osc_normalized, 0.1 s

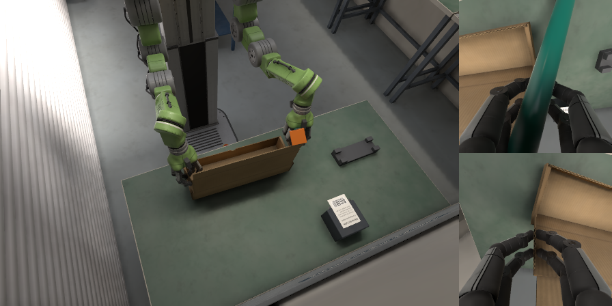R 629 -225 1032, 28 6 -96, -24 97 -1, 0, tips 17 -7 146, 18 6 146, -18 9 147, -18 -9 147. L 625 195 1033, 29 -5 -96, 22 97 1, 0, tips 18 9 145, 18 -5 144, -18 -7 146, -18 6 146. Base. Camera 1030 -274 1936, -43 21 -88, 36 93 4

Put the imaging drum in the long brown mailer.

[-0.032, 0.014, -0.021, 0.021, -0.091, -0.109, 1.00, 0.000, 0.000, 0.000, 0.000, 0.000, 0.000, 0.000, 0.000, 0.000, 0.000, 0.000, 0.000, -0.030, -0.014, -0.014, -0.011, -0.083, 0.107, 1.00, 0.000, 0.000, 0.000, 0.000, 0.000, 0.000, 0.000, 0.000, 0.000, 0.000, 0.000, 0.000, 0.000, 0.000, 0.000]
